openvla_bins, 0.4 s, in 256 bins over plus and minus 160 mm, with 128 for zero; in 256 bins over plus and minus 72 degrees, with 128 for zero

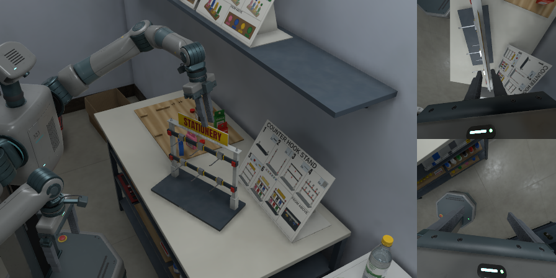R -420 323 1217, 0 80 60, -12 60 -79, 128. L -3 -65 1520, 20 87 45, 61 -47 63, 26. Base. Camera 1999, 0 -80 -60

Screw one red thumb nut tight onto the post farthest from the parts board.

128 128 128 128 128 128 255 115 120 138 128 128 128 52 143 117 128
